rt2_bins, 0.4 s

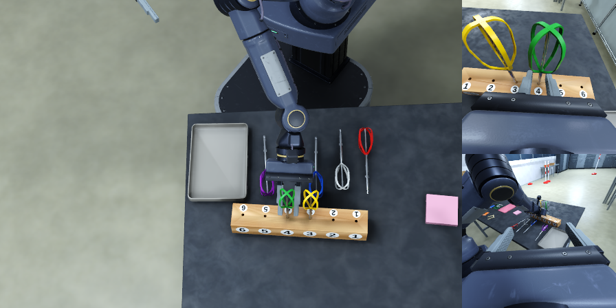R 406 -45 342, 29 93 -24, 95 -30 0, 110. L 604 414 90, 69 42 -59, 52 -85 0, 26. Camera 1190 859 1786, -33 -34 -88, -60 80 -8

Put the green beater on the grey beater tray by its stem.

0 128 128 128 128 128 128 0 128 128 128 128 128 128 254
